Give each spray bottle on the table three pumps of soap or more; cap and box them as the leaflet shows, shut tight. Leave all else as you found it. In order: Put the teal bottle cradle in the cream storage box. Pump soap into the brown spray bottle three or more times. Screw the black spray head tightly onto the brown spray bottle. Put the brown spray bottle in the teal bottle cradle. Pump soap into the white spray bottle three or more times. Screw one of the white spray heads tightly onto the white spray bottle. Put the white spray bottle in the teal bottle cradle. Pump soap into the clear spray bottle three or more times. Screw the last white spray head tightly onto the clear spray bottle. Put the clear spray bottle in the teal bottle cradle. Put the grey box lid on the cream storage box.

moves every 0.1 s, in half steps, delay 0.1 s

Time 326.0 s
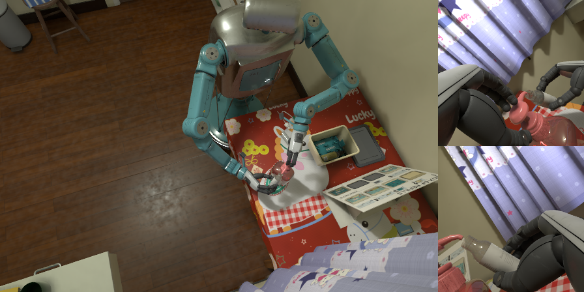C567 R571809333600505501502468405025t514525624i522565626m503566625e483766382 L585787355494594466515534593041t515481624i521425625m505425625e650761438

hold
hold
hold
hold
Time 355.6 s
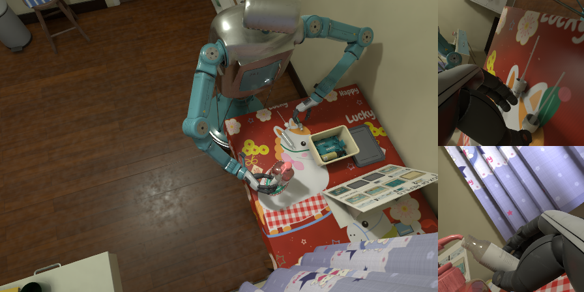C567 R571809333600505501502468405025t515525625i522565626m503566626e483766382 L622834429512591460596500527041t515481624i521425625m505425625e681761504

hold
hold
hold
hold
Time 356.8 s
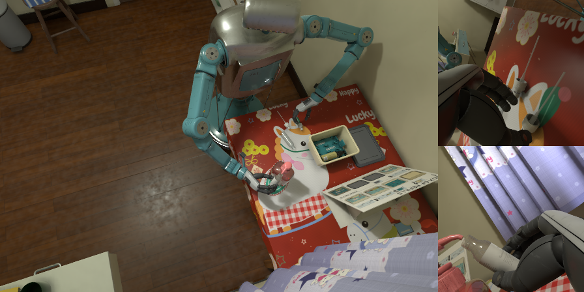C567 R571809333600505501502468405025t515525625i522565626m503566626e483766382 L622834429512591460596500527041t515481624i521425625m505425625e681761504

hold
hold
hold
hold
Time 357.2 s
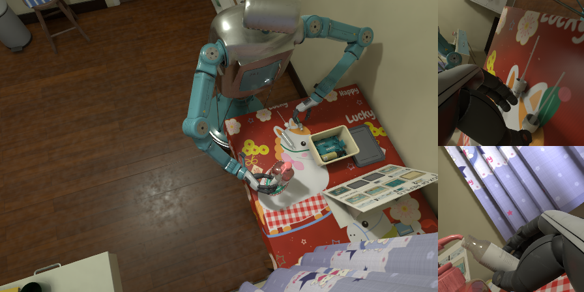C567 R571809333600505501502468405025t515525625i522565626m503566626e483766382 L622834429512591460596500527041t515481624i521425625m505425625e681761504

hold
hold
L501522487
L501542477
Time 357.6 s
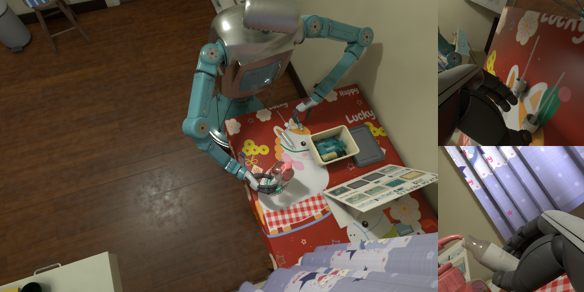C567 R571809333600505501502468405025t515525625i522565626m503566626e483766382 L622834429512591460596500527041t515481624i521425625m505425625e681761504

L501544477
L504534483e495514478
L504520491e499504486
hold
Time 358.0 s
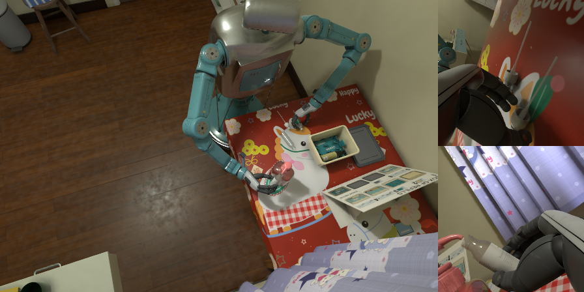C567 R571809333600505501502468405025t515525625i522565626m503566626e483766382 L623842425512591460596500527041t515481624i521425625m505425625e679765499

hold
hold
hold
Li500499501
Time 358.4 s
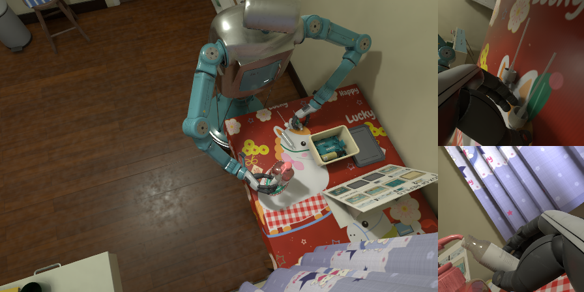C567 R571809333600505501502468405025t515525625i522565626m503566626e483766382 L623843424511591459596500527041t515481624i521426625m505425625e679765498

hold
hold
hold
Li500498500
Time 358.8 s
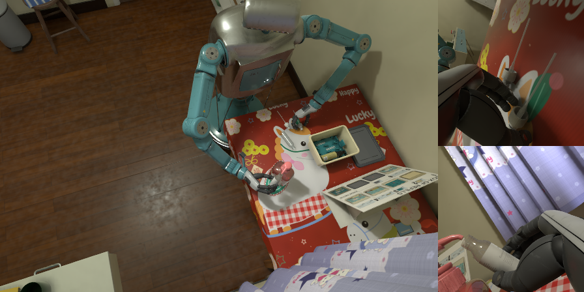C567 R571809333600505501502468405025t515525625i522565626m503566626e483766382 L623843424511591459596500527041t515481624i521426626m505425625e679765498

hold
hold
hold
Li501498500
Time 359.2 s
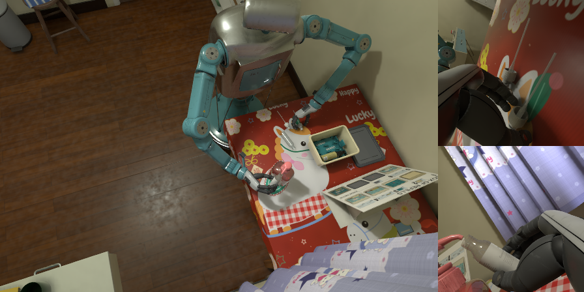C567 R571809333600505501502468405025t515525625i522565626m503566626e483766382 L623843424511591459596500527041t515481624i521426625m505425625e679765498

hold
hold
hold
hold
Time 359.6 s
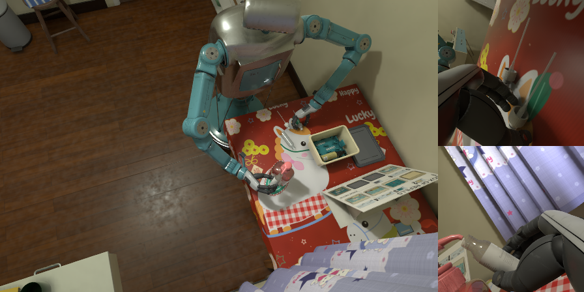C567 R571809333600505501502468405025t515525625i522565626m503566626e483766382 L623843424511591459596500527041t515481624i521425625m505425625e679765498

hold
hold
Li500498501
hold
